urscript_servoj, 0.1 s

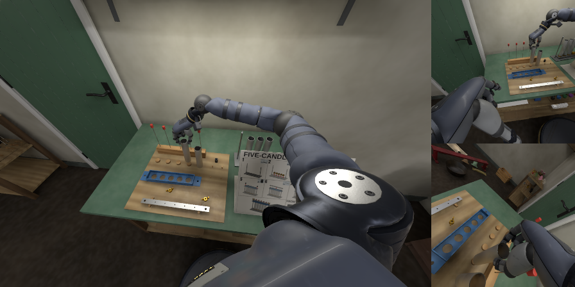R joints 63 48 -67 89 85 -58 -22, 589 -192 195, 0 0 -100, 56 83 0, 16, tips 15 25 124, 16 68 125, 6 45 63, -10 43 56, -22 42 51. L joints 2 66 21 111 107 -86 1, 401 341 332, -25 -43 -87, -87 50 0, 72, tips 15 12 123, 16 -105 124, 6 -43 74, -10 -40 66, -22 -39 60. Torso joints 759. Base. Head -35 47. Camera 116 -45 690, 56 -39 -73, -57 -82 0
servoj([1.1080, 0.8397, -1.1633, 1.5588, 1.4897, -1.0085, -0.3840]) # right
rq_move(213) # right
set_thumb([0.015, 0.025, 0.124]) # right
set_index([0.016, 0.068, 0.125]) # right
set_middle([0.006, 0.045, 0.063]) # right
set_ring([-0.010, 0.043, 0.056]) # right
set_little([-0.022, 0.042, 0.051]) # right
servoj([0.0274, 1.1464, 0.3717, 1.9408, 1.8679, -1.5041, 0.0115]) # left
rq_move(65) # left
set_thumb([0.015, 0.012, 0.123]) # left
set_index([0.016, -0.105, 0.124]) # left
set_middle([0.006, -0.043, 0.074]) # left
set_ring([-0.010, -0.040, 0.066]) # left
set_little([-0.022, -0.039, 0.060]) # left
set_torso([0.759])
set_base([0.000, 0.000, 0.0000])
set_head([-0.6090, 0.8196])

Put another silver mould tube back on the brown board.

servoj([1.0637, 0.8281, -1.1707, 1.5375, 1.4675, -0.9614, -0.4058]) # right
rq_move(254) # right
set_thumb([0.017, 0.046, 0.118]) # right
set_index([0.018, 0.047, 0.118]) # right
set_ring([-0.010, 0.044, 0.055]) # right
servoj([0.0252, 1.1452, 0.3745, 1.9412, 1.8680, -1.5052, 0.0110]) # left
set_index([0.016, -0.106, 0.124]) # left
set_base([0.000, 0.000, -0.0001])
